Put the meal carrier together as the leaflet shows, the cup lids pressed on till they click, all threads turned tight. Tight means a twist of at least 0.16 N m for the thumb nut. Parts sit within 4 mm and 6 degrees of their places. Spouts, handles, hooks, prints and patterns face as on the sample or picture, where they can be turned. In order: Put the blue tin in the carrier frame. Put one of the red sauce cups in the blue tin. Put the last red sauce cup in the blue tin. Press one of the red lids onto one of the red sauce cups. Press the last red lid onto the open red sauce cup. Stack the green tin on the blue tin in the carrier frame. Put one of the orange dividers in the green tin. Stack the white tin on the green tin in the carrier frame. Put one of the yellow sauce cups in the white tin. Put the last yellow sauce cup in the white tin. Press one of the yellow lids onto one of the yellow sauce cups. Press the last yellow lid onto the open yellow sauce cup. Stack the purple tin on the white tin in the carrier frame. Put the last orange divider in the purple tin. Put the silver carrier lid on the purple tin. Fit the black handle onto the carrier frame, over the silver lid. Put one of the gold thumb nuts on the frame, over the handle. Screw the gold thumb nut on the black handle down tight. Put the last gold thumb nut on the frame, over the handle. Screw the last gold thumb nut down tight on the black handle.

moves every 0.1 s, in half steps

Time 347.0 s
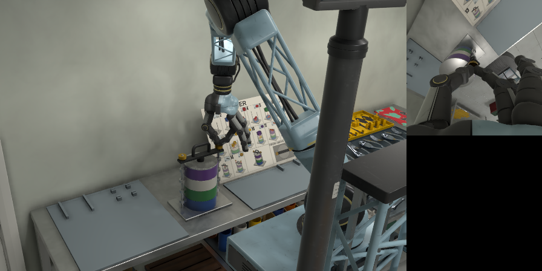C526 R518677605500600500596500473000t500489675i530595676m500506678r470595676e520544509

R500486502500468500500
R501492504500422500500
R501498504500400500500
R498500502500398500500
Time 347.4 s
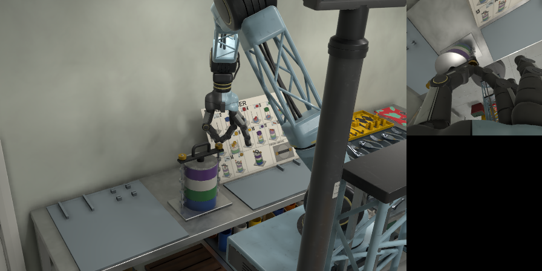C526 R519676606500600500599500513000t500489675i530595676m500506678r470595676e526541511

R498500502500398502500
R498500502498398502500
R498500502498400500500t500507498i500496502m500489495r500496502
R496500501500400500500t500501500i500498501m500496499r500498501e531492513
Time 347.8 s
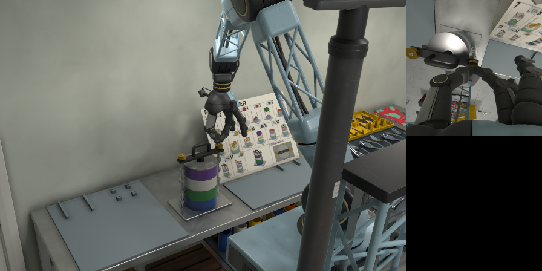C526 R518676606500600500567500574000t500489675i530594676m500507678r470594676e534538515

R496500501500400502500i500506497m500497499r500506497
R498498500500398502500t500501499i500511495r500512495
R498498500500398500500i500512494r500513494
R498500498500400500500i500509495r500509495
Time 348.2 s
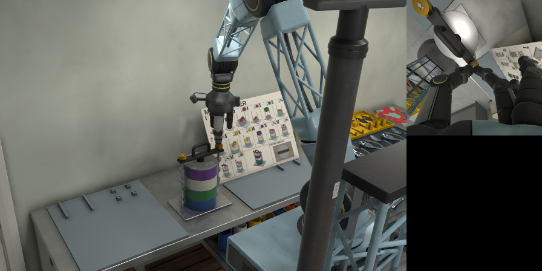C526 R518675606500600500502500600000t500487675i530603672m500507678r470604672e541537517

R496500499498400500500i500506496r500505497
R498500500498400502500i500504497r500504498
R498500500498400502500r500503498e522496510
R500500498500402500500i500502499
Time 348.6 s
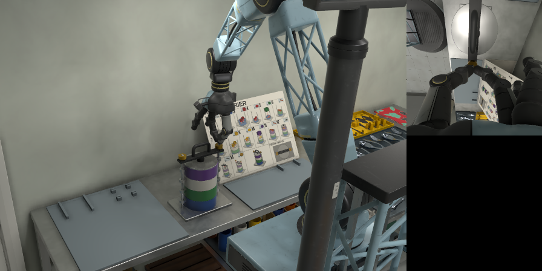C526 R517675606500600500437500578000t500487675i530609668m500507678r470610669e546536520

R499500496500404500500
R499500496500404500500
R500500498498406500500
R500510498500438500500m500497498
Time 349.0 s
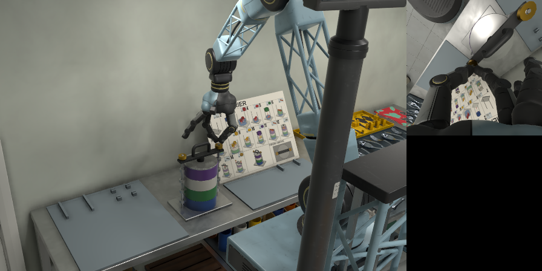C526 R517676606500600500402500522000t500487675i530610668m500507678r470610668e551535522

R500522498500482500500
R500520500500534500500
R500510502500572500500t500502499i500501500m500495498
R500510502500594500500t500506498i500499501m500490496r500499501
